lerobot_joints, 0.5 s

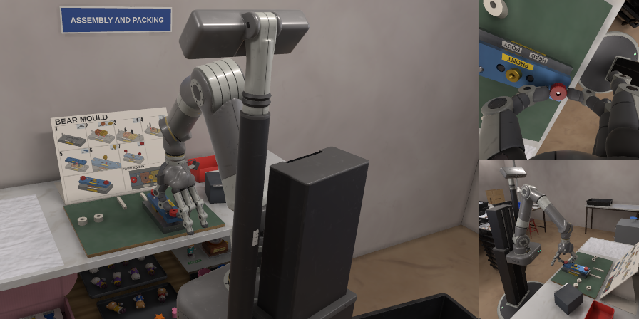R joints -53 13 -65 123 -1 61 134, 468 -48 66, 0 0 -100, -99 -14 0, 27, tips 0 -28 158, 30 99 175, 0 23 160, -30 100 175. Torso joints 596. Base. Camera -639 730 812, 67 -63 -38, -66 -75 6
{"j1.pos": -52.6, "j2.pos": 13.5, "j3.pos": -64.9, "j4.pos": 123.0, "j5.pos": -1.0, "j6.pos": 61.2, "j7.pos": 134.3, "grip.pos": 18, "thumb_x.pos": 0.0, "thumb_y.pos": -27.8, "thumb_z.pos": 157.7, "index_x.pos": 30.3, "index_y.pos": 98.7, "index_z.pos": 175.0, "middle_x.pos": 0.0, "middle_y.pos": 22.8, "middle_z.pos": 160.2, "ring_x.pos": -30.3, "ring_y.pos": 99.9, "ring_z.pos": 174.9, "t1.pos": 595.8, "forward.pos": 0.0, "left.pos": 0.0, "turn_left.pos": 0.0}

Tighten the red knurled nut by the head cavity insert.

{"j1.pos": -41.7, "j2.pos": 9.9, "j3.pos": -52.0, "j4.pos": 122.9, "j5.pos": -6.5, "j6.pos": 60.2, "j7.pos": 81.1, "grip.pos": 23, "thumb_x.pos": 0.0, "thumb_y.pos": -30.7, "thumb_z.pos": 157.0, "index_x.pos": 30.3, "index_y.pos": 111.7, "index_z.pos": 167.0, "middle_x.pos": 0.0, "middle_y.pos": 27.8, "middle_z.pos": 160.3, "ring_x.pos": -30.3, "ring_y.pos": 109.8, "ring_z.pos": 167.9, "t1.pos": 595.8, "forward.pos": 0.0, "left.pos": 0.0, "turn_left.pos": 0.0}
